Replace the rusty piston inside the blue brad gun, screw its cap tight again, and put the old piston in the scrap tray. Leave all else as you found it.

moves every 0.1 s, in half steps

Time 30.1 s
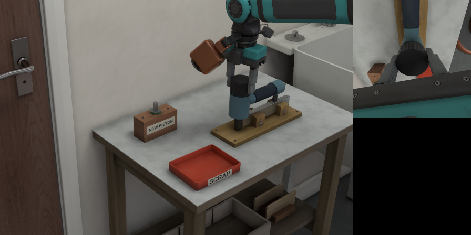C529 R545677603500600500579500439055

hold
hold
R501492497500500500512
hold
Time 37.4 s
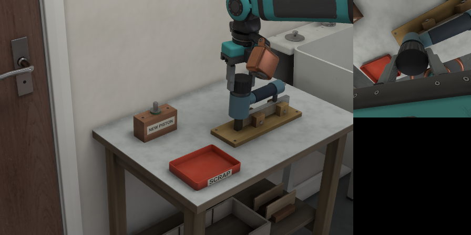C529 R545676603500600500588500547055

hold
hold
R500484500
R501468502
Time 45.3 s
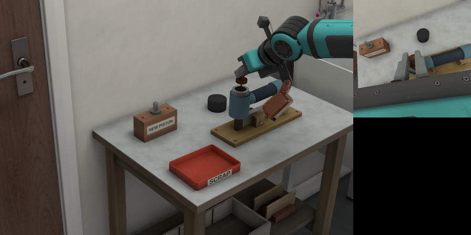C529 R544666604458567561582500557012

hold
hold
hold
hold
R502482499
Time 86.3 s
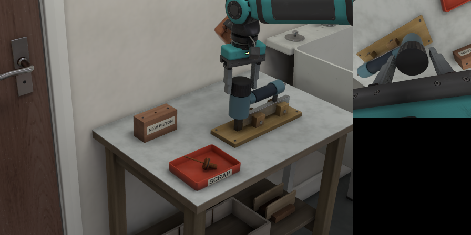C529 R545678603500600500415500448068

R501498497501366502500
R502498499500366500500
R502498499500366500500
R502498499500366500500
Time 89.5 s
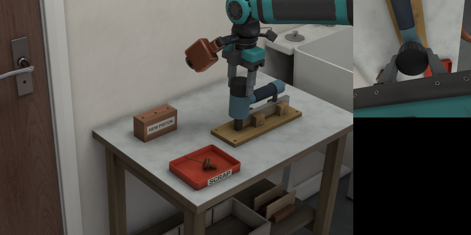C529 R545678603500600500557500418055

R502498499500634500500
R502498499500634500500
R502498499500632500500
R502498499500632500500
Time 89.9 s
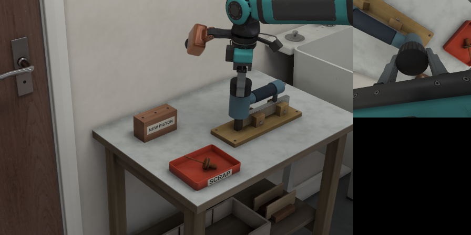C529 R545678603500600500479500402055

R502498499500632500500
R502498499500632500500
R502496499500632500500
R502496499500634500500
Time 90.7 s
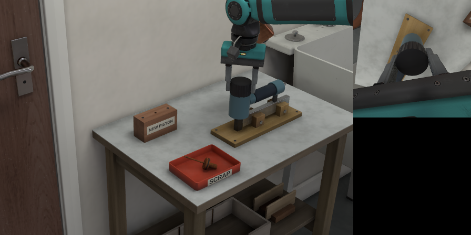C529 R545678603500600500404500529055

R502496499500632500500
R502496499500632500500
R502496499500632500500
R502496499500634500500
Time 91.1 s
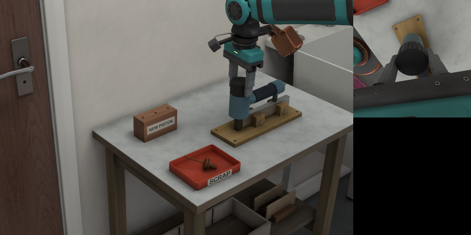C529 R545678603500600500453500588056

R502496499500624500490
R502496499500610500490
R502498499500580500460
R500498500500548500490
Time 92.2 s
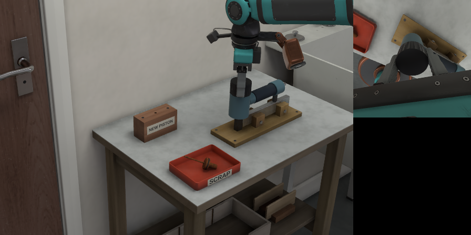C529 R545678603500600500511500599056

hold
hold
hold
R503488497
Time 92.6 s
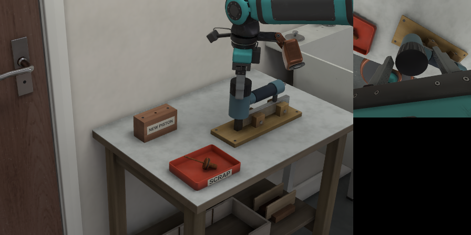C529 R545678603500600500515500599082

R503470497501502502500
R506446493507498506500
R510420488516492515500
R520406478533484526500
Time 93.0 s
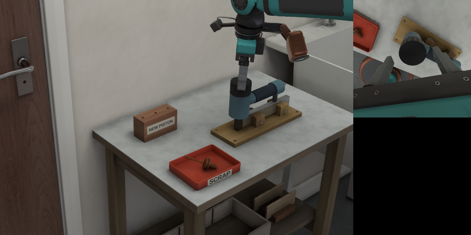C529 R545671602497600503514497599082

R528408471548478538500
R534420464559476544500
R537430461566474546500
R534440464562478541500
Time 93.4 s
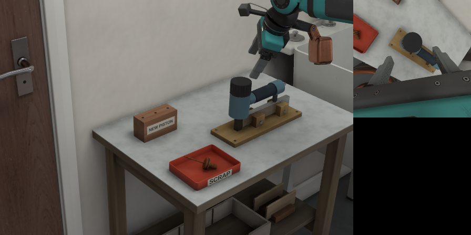C529 R551655596467587536503463593082

R528454471550484531500
R518472480533490520500
R509486490518494508500
hold
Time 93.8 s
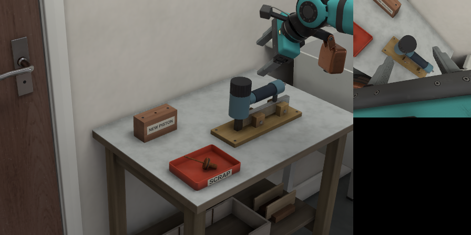C529 R554650593455575549503447585082

hold
hold
hold
hold
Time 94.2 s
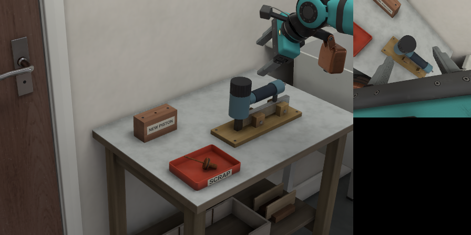C529 R554650593455574549503446584082

hold
hold
hold
hold
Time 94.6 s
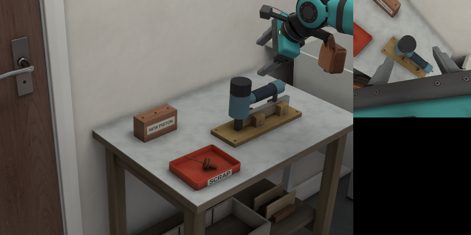C529 R554650593455574549503446584082

done
